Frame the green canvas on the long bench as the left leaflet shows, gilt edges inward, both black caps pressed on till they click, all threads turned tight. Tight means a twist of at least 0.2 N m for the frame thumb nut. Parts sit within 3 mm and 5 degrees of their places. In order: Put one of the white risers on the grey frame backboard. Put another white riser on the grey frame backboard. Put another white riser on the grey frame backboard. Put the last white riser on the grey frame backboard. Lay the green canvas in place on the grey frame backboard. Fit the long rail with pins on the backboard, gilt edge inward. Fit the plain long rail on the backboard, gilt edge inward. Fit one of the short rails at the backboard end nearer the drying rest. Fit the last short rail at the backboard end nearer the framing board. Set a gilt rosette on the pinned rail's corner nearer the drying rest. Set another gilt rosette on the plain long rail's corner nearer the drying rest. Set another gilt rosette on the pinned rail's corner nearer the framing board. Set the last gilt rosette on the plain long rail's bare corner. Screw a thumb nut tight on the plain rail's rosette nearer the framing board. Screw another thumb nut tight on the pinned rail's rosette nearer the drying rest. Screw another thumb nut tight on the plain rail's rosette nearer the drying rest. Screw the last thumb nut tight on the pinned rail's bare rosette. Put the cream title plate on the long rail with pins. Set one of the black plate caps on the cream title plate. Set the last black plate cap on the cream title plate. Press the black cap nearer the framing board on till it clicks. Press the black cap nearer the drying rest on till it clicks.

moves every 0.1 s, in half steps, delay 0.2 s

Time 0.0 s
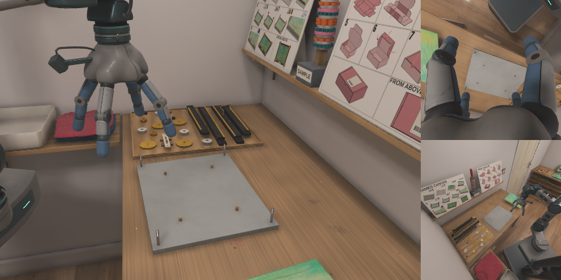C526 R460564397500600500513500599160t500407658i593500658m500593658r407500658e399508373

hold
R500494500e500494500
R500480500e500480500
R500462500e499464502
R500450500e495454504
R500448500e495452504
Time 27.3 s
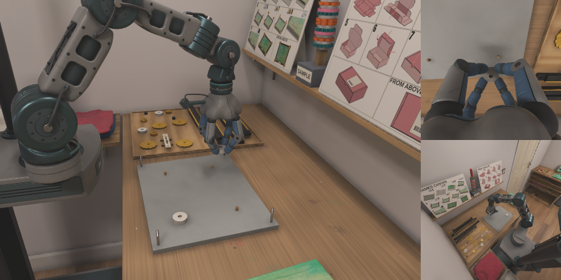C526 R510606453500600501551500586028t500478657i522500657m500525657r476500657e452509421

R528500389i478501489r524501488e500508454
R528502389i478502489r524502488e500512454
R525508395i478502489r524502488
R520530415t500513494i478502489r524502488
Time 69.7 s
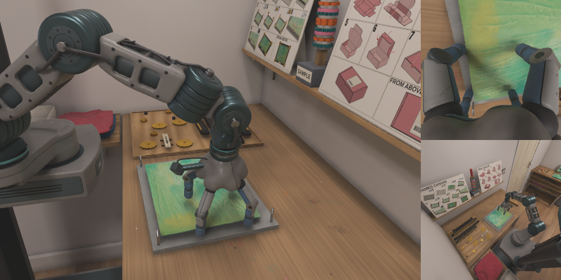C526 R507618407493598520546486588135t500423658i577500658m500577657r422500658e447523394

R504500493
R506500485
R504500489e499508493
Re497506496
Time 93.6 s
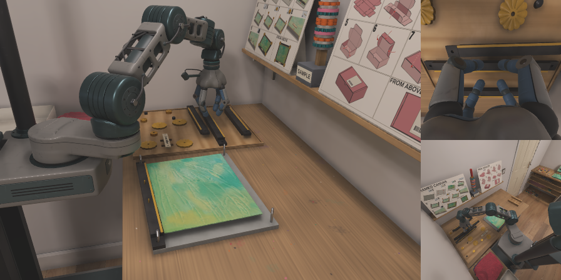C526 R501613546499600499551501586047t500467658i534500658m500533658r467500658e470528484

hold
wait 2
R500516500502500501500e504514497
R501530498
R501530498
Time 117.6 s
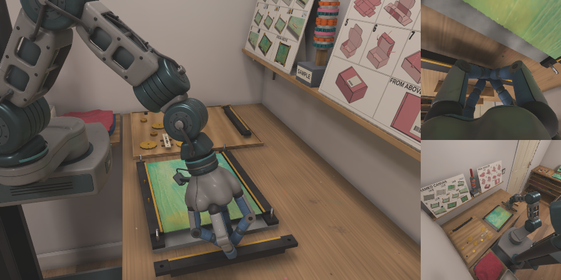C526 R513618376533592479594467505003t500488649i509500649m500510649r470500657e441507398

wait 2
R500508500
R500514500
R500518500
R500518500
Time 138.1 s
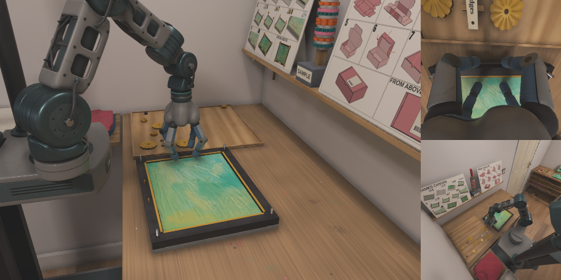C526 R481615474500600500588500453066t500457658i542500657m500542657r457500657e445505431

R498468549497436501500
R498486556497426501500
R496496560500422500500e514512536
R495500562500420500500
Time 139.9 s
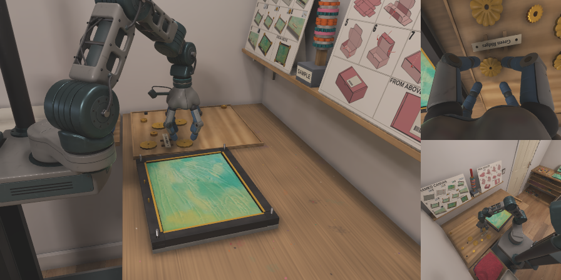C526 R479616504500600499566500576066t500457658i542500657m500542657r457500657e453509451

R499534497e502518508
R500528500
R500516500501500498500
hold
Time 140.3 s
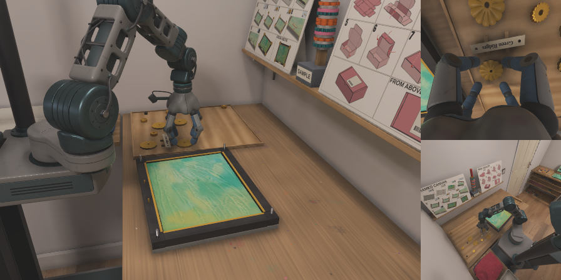C526 R479621503500600500566500576066t500457658i542500657m500542657r457500657e454512452

hold
hold
Rt500505500i496500500m500496500r504500500
hold
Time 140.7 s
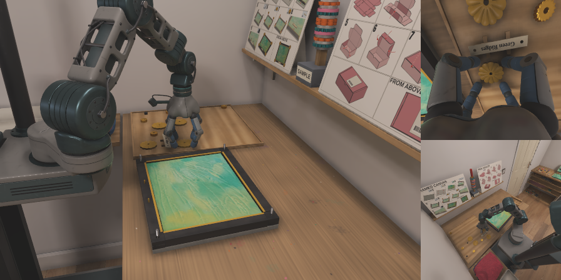C526 R479622503500600500566500576066t500457658i542500657m500542657r457500657e454512452

Rt500506500i496500500m500496500r504500500
Rt500506499i496500500m500496500r504500500
Rt500506499i496500500m500496500r504500500
Rt500505500i496500500m500496500r504500500
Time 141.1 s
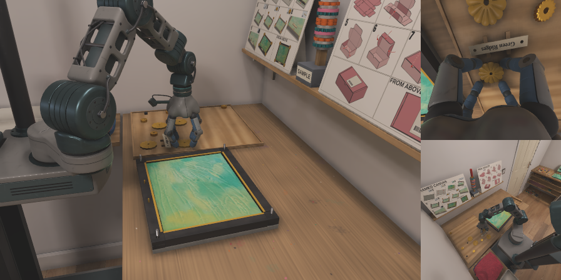C526 R479622503500600500566500576054t500464657i538500657m500538657r462500657e454512452

Rt500504500i496500500m500496500r504500500
Rt500504500i496500500m500496500r504500500
Rt500499500i496500500m500496500r504500500
Ri496500500m500501500r504500500
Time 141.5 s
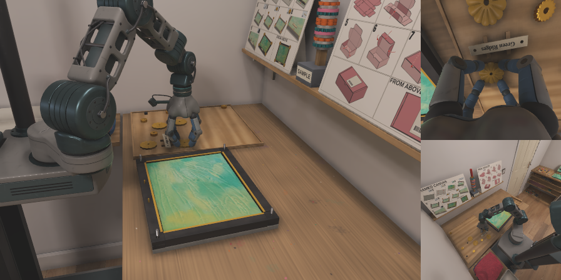C526 R479622503500600500566500576045t500470657i533500657m500534657r466500657e454512452

R500502500i496500500r499500500
Rt500504499i496500498m500494498r505500498
Rt500506498i493500497m500491497r508500497
Rm500492498
Rt500504499m500494498
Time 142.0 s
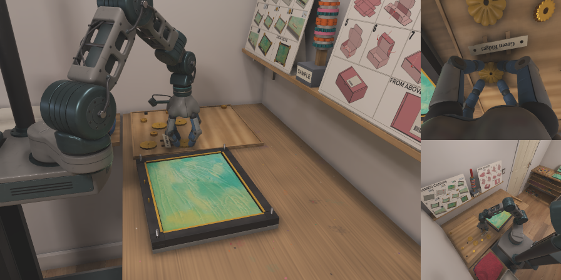C526 R479622503500600500566499576045t500469657i530500657m500533657r468500657e454512452

Rt500503499i495500498m500494498r505500498
Rt500504499i494500498m500493498r507500498
Ri492500497m500492497r508500497
Rt500505498i491500497m500490497r509500497
R500498500t500506498i490500496m500489496r510500496
R500472500t500507498i489500496m500488496r512500496
R499442497t500508497i487500495m500487495r513500495
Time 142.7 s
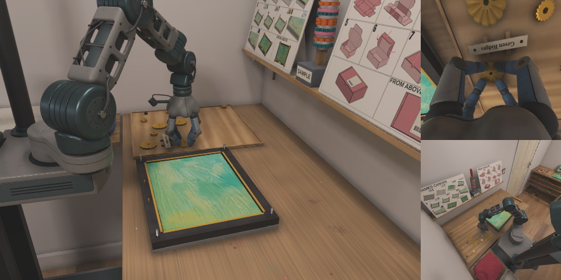C526 R479622503500600500566499576037t500473656i527500656m500529656r472500656e454512452

R500422484i486500494m500486494r514500494
R499420465t500509496i485500493m500484493r515500493
R499440436t500510496i484500493m500483493r516500493
R498466409t500511495i483500492m500482492r517500492
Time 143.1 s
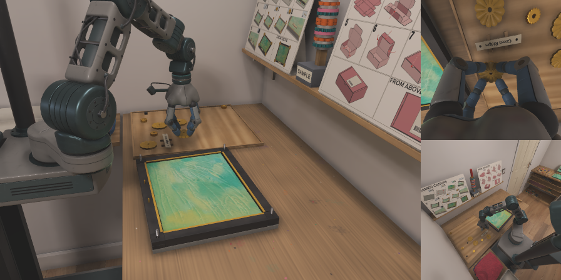C526 R479610501501600501565499576036t500473656i527500656m500528656r472500656e451508447

R498486393i481500492m500481492r519500492
R498496389t500512495i480500491m500480491r520500491
R496500388t500513494i479500490m500479490r521500490
R496502388t500514494i478500489m500477489r522500489
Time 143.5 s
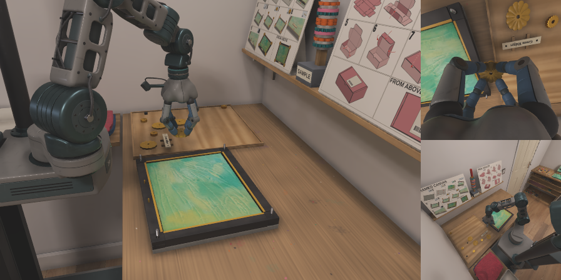C526 R478603482501600501566499576036t500473656i527500656m500528656r472500656e445501432

R497502386
R499500387e452494443
R498500389
R496500388
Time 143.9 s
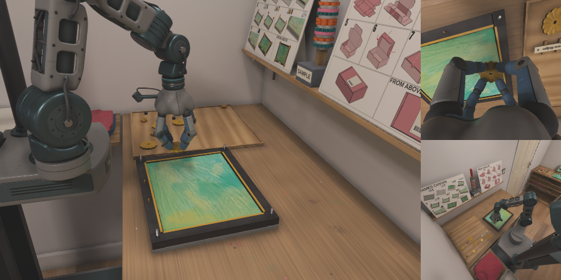C526 R478604456500600501565499576036t500473656i527500656m500528656r472500656e433498415

R498500389
R498500389
R498500389
R498502389
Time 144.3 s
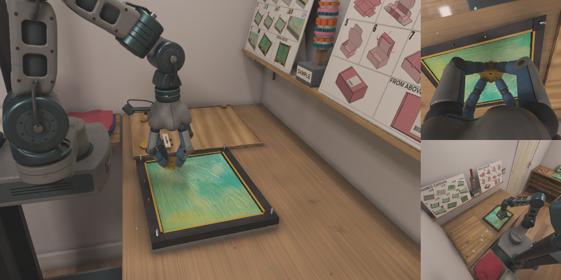C526 R477604435500600501565499576036t500473656i527500656m500528656r472500656e426497408

R498502389
R498500389
R498500389
R498500389
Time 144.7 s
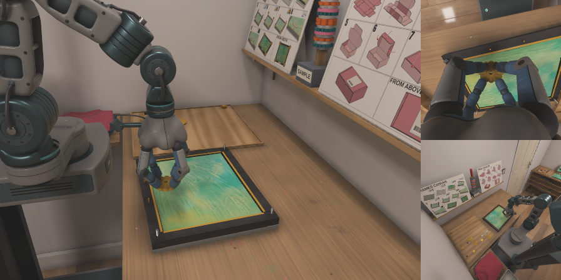C526 R476604409500600501565499576036t500473656i527500656m500528656r472500656e418496402

R498504393
R497512402
R500524438
R499532477
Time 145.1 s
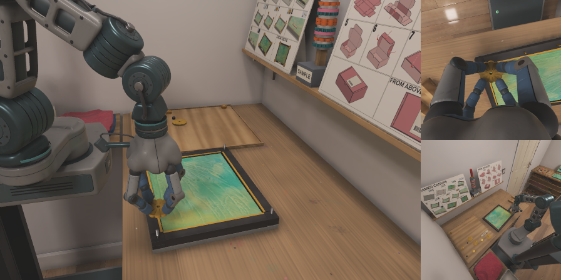C526 R475605386500600501565499576036t500473656i527500656m500528656r472500656e418497398

R501524498
hold
hold
hold
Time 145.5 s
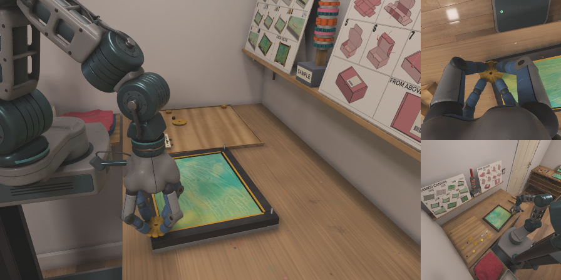C526 R475610383500600501566499576036t500473656i527500656m500528656r472500656e421498396

hold
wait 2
R499508502
R499518502499500502500
R501522503
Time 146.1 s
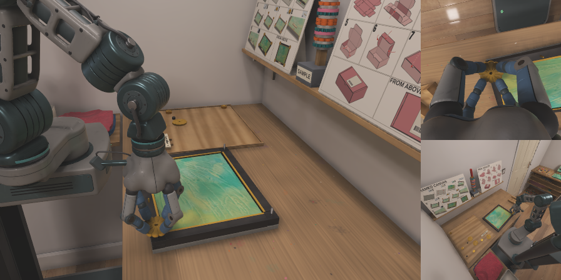C526 R475610383500600500566499576036t500473656i527500656m500528656r472500656e421498396

R500520500e510510494
R500518500
R497516501
hold
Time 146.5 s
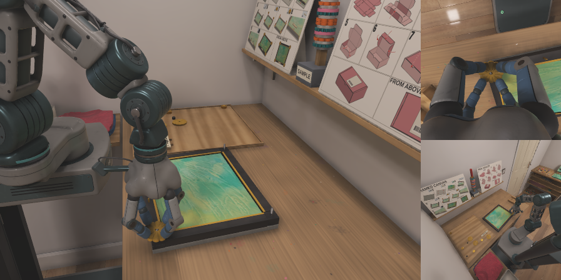C526 R475614384499600500565500576036t500473656i527500656m500528656r472500656e424499396

R500504500
hold
hold
Rt500512494i480500490m500480490r520500490
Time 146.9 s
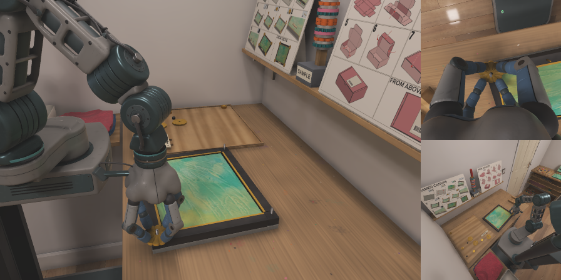C526 R475616384500600500566500576036t500473656i527500656m500528656r472500656e425500395

Rt500501498i494500496m500493496r507500496
Rt500489501i509500501m500508501r491500501
Rt500484502i515500502m500514502r485500502
Ri516500502m500515502r484500502
Ri509500501m500509501r491500501
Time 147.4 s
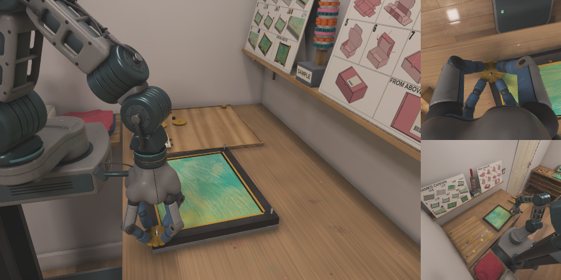C526 R475616383500600500566500576051t500464657i534500656m500534657r466500657e425500395

Rr497500500
hold
R500484500
R499456502
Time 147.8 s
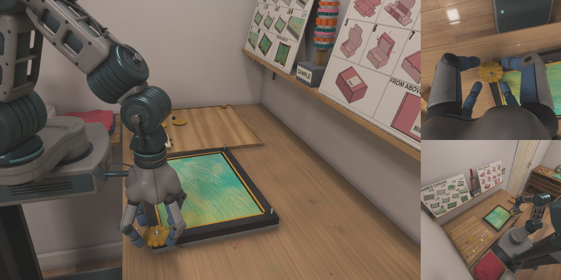C526 R475616383500600500566500576066t500457658i542500657m500542658r458500657e425500395

R494446522
R487458557500498500500
R482478586500496500500
R476490599502494501500
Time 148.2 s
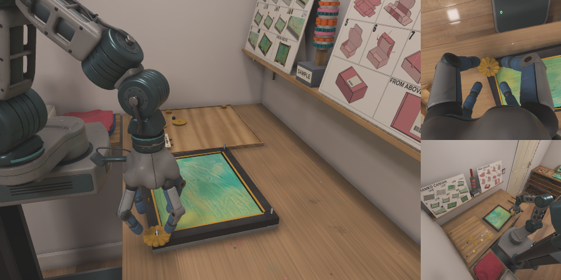C526 R474607389500600500565500576066t500457658i542500657m500543658r458500657e418497398

R474498604502494501500
R475500605
R475500605502496501500e492502514
R475500605502494501500
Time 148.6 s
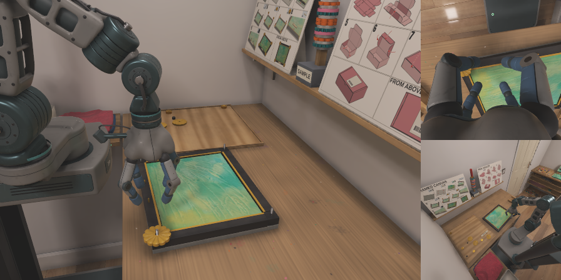C526 R469606410500600500563500578066t500457658i542500657m500543658r458500657e413496401

R473500606502494501500
R477500606
R477500606502496501500
R474500607502494501500
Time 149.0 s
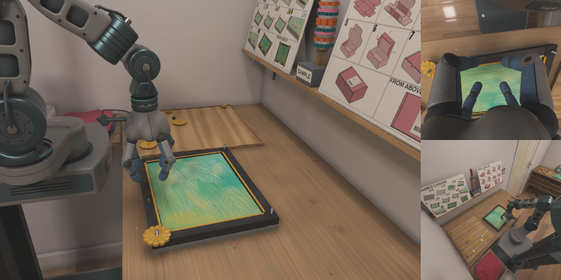C526 R464606432500600500560500580066t500457658i542500657m500543658r458500657e415496404

R474500607502494501500
R475500605502496501500
R475500605502496501500e552502543
R477500606502494501500e560502548
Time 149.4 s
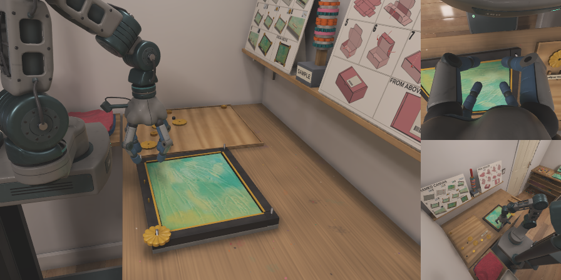C526 R460606452500600500557501582066t500457658i542500657m500543658r458500657e421496409

R477500606e563502556
R475500605501496498500e557502566
R475500605501494498500e547504575
R475500605502494501500e537506581
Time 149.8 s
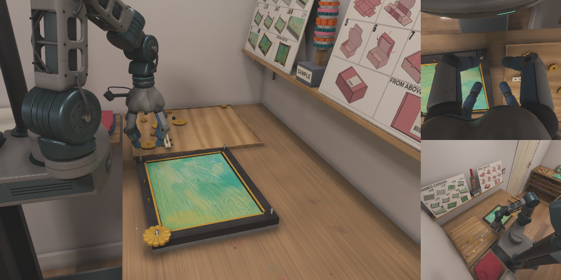C526 R455606474499600500555501583066t500457658i542500657m500543658r458500657e432497419

R477510595502496501500
R481530579502496501500
R487544552
R495544525
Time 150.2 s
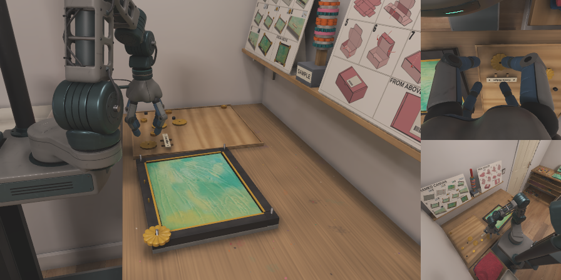C526 R450608496500600500552501586066t500457658i542500657m500543658r458500657e442499440

R499532506
hold
hold
R501500498
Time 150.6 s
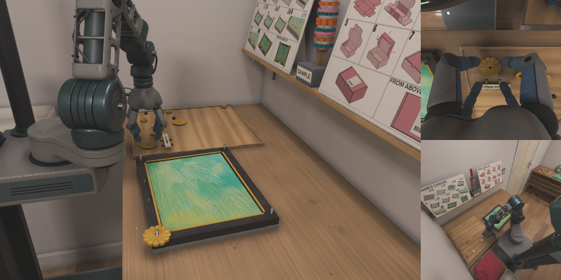C526 R449615500499600500551500586066t500457658i542500657m500543658r458500657e443501447

hold
hold
hold
R499516497499500497500
R499530497
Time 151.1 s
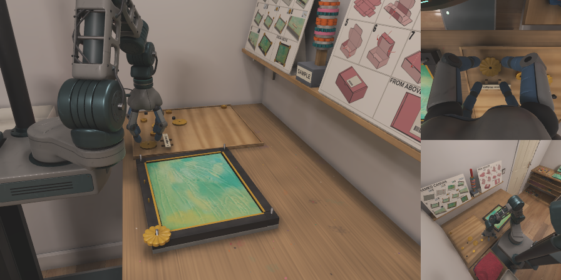C526 R449615500499600500551500586066t500457658i542500657m500543658r458500657e443501447

R499534497
R500530500
R500518500
hold
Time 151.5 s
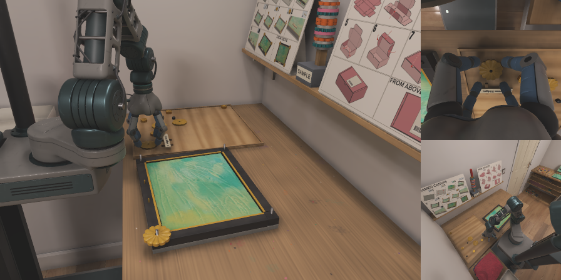C526 R449621499501600500551500586066t500457658i542500657m500543658r458500657e443503451

hold
Rt500505500i495500500m500494500r505500500
hold
Rt500505500i495500500m500494500r505500500
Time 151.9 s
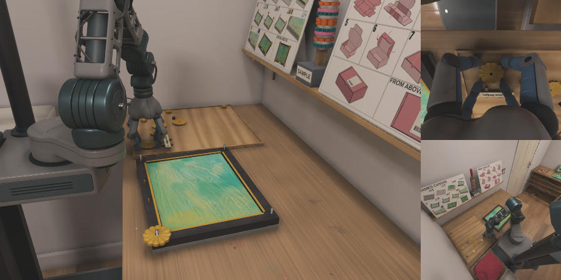C526 R449622499501600500551500586066t500457658i542500657m500542658r458500657e443504451

Rt500505500i495500500m500494500r505500500
Rt500505500i495500500m500494500r505500500
Rt500505500i495500500m500494500r505500500
Rt500500499i495500500m500500499r501500500
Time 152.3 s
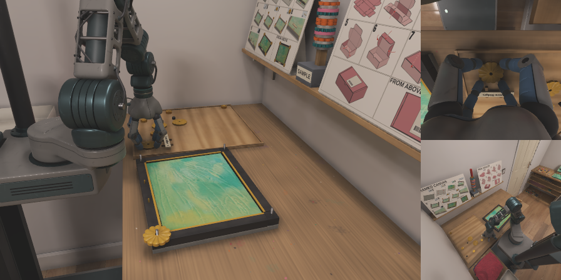C526 R449622499501600500551500586052t500464658i536500657m500535658r464500657e443504451

Rt500504498i495500498m500493497r506500498
Rt500506498i493500497m500490496r508500497
hold
hold
Rt500504499i495500499m500495499r505500499
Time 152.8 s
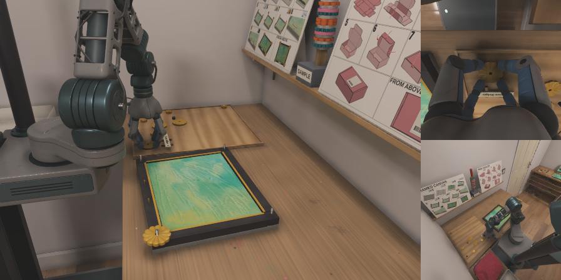C526 R449622499501600500551500586042t500469656i531500656m500529656r469500656e443503451

Rt500504499i495500499m500493499r505500499
Rt500504499i494500498m500492498r507500498
R500488500t500504499i493500498m500491497
R500460500t500505498i492500497m500490496r509500496
R506432494t500506498i491500496m500489495r510500496
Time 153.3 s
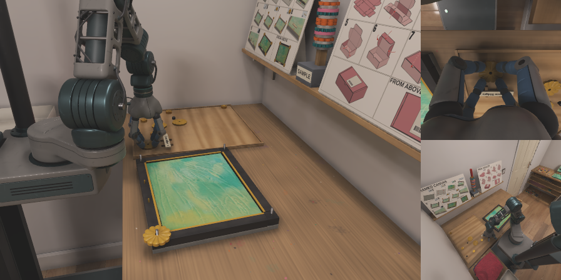C526 R449621499501600500551500586037t500471656i528500656m500527656r472500656e443503450

R514418483t500507497i490500495m500488495r511500495
R533428466t500508497i488500495m500487494r512500495
R553452443i487500495m500486494r513500495
R569476426t500509496i486500494m500485493r515500494
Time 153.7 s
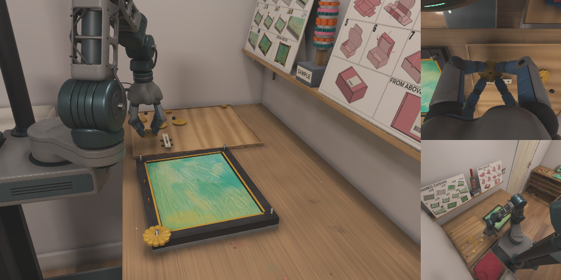C526 R451608497501600501551499586037t500471656i528500655m500527656r472500656e442499442

R575492420t500510496i485500493m500484492r516500493
R575498419t500511496i484500493m500483492r517500493
R577500419t500512495i483500492m500481491r518500492
R577500419i481500491m500480490r519500491
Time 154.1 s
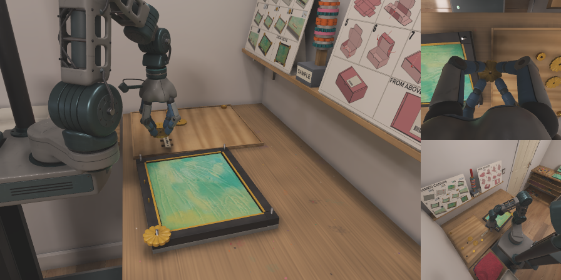C526 R465603482500600501551499586036t500471656i528500656m500527656r472500656e441497428

R577500419t500513494r520500490
R575500419498500499500t500514494i479500490m500478489r521500490
R575500419
R576498421
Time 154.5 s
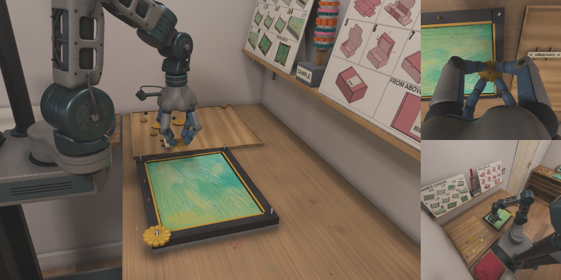C526 R483603463500600500551500586036t500471656i528500656m500527656r472500656e441497420

R575500420
R575500419
R577500419e529516484
R577498419
